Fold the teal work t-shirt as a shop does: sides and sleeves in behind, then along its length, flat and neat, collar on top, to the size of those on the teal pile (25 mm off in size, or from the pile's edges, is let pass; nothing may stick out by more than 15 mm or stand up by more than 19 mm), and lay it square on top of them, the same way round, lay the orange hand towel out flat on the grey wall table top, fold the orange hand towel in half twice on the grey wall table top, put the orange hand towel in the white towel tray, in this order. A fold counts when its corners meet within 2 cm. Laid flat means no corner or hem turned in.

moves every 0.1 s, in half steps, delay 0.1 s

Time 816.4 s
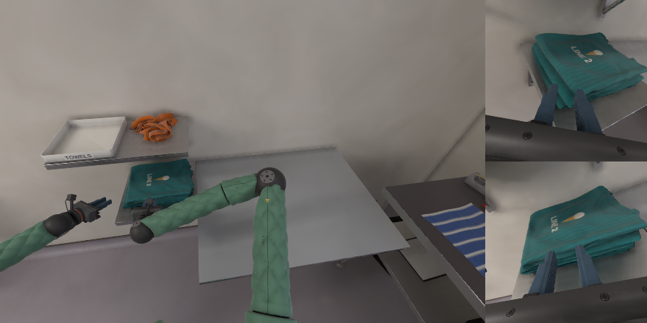C542 R402708409474536590597512523029e535648381 L346713413537537585592499461025e263676257

R586500525495474496500e628504477
R585500527497474496500e625506470
R581502530498474495500e620508466
R575502533496474494500e610510464 L501496498
R563502534498472495500e597512464
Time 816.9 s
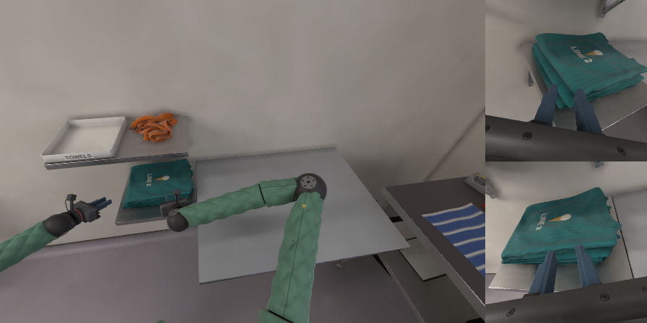C542 R423709417456540580589509544029e568649372 L346713413537537586592499461025e263676257

R552500536502470496500e582512466
R547502542502468496500e571510467
R542502551502468496500e564522473
R542502562502468496500e557536478
R539506567500468496500e540536486
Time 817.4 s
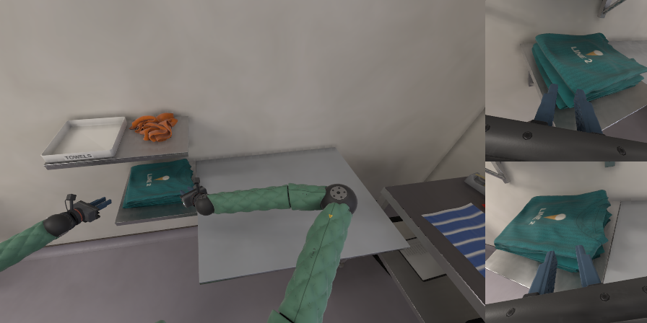C542 R435710429437541566574505567029e588653363 L346713413537537586592499461025e263676257

R538504573502468496500e525518490
R535504576502468496500e495474496
R530504576502472496500e458418500
R528502577501474498500
R525500569501476498500
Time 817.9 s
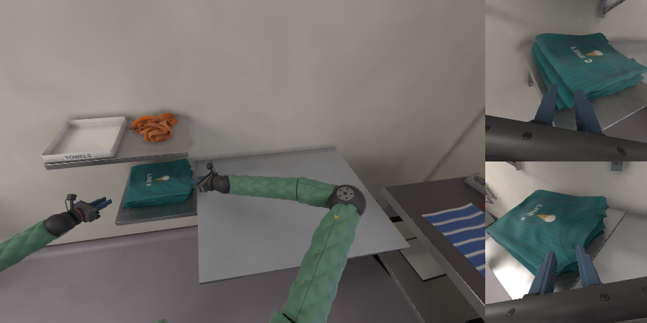C542 R444713450423543547553502585029e585641361 L346713413537537586592499461025e263676256

R523498555502482496500e415422511
R521500541502486496500e437458512
R517502530501490498500e451480514
R508498515
R501498503
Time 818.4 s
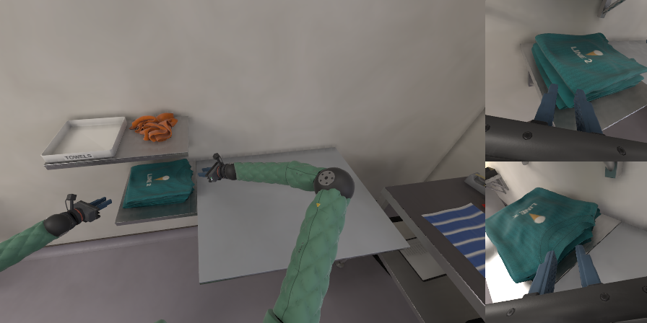C542 R448713461418544538542500591029e573628361 L346713413537537585592499461025e263676257

R501496498500500500500
hold
hold
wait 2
R501498498
R501500498
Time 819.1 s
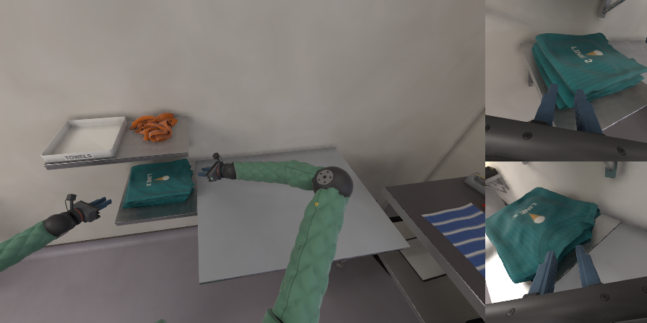C542 R447713461418544538542500591029e572628361 L346713413537537585592499461025e263676256

hold
hold
hold
R507494494500504500503 L512494497499498502504
R514492489502506501511 L526494497499496502513
R521488483501512503500 L541490493499494502500
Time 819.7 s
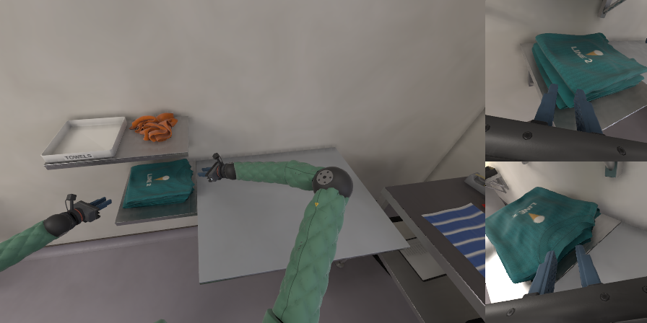C542 R448713460419544539544500590032e575629360 L347712413536537586592499462025e263676258

R525488479501514503507 L552488493497492501520
R528486478503516504500 L554486493497490501500
R528486478503516504503 L553490492497490501504
R524488482501512503500 L543490494497492501500
R515490487501508503500 L530492497
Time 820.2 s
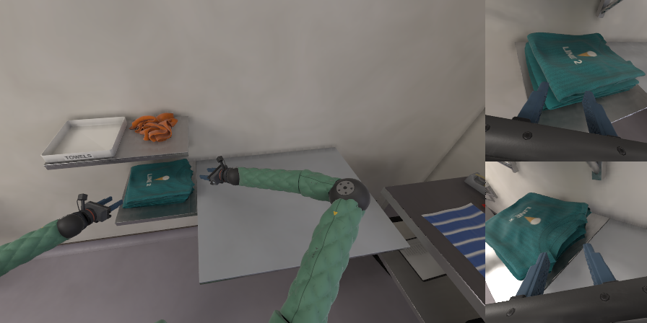C542 R454710455424541550555500583050e590639356 L360711411529539587595499469050e265674266

R509494491 L517494497500498500500
hold
R501494498500500500500
hold
hold
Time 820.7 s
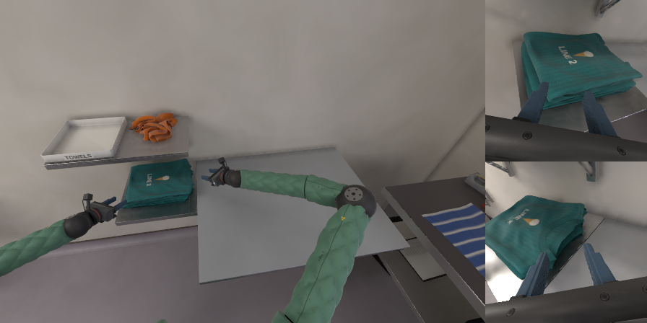C542 R455709454425541552557500582050e593642355 L362710411527540588596499471050e265674267

hold
R503494499 L503492499
R503486499e489490508 L501486498e503484512
R502478496e489482508 L501478498e503476512
R502472496e489476510 L502468496e503470512
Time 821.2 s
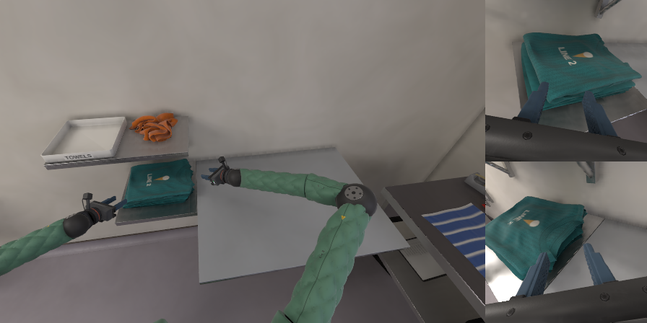C542 R455707454425541552557500582050e593639355 L362708411527540588596499470050e265672267

R504466497e489468510 L504462497e503466512
R503456499e487460509 L503454499e503456512
R503450499e486454507 L503452499e503454512
R501446498e484448506 L501446498e504456511
R502450496e483450508 L501448498e503456512
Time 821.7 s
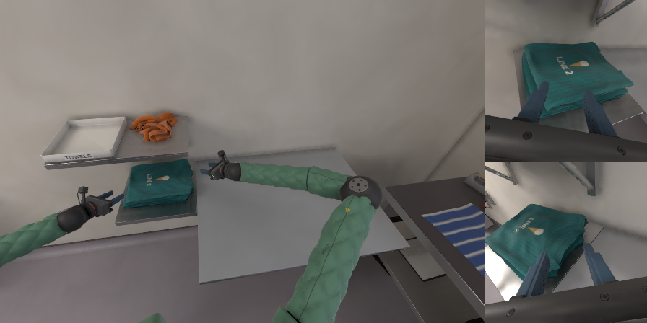C542 R456696454425541552557500582050e593628355 L362697411527540588596500470050e265661267

R502454496e485454508 L502452496e503456512
R503456499e487458509 L504456497e503456512
R503454499e487456509 L503454499e503456512
R501454498e487456509 L503454499e503456512
R502456496e487460509 L501456498e503456512
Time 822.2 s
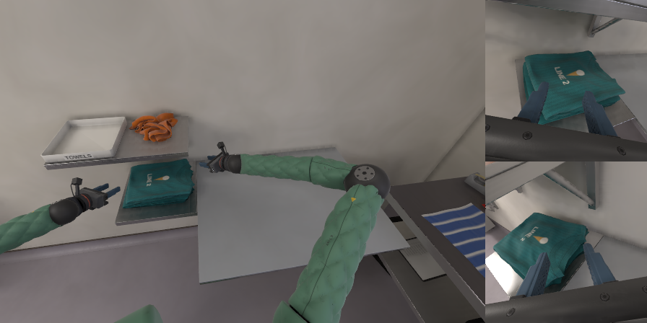C542 R455685454425541552557500582050e592617355 L362685411527540588596499470050e265650267

R502460496e487462509 L502460496e503458512
R504460497e487462509 L504458497e503460512
R503458499e487460509 L504456497e502460514
R503458499e486462511 L503458499e502458514
R501456498e486460511 L501456498e502456514
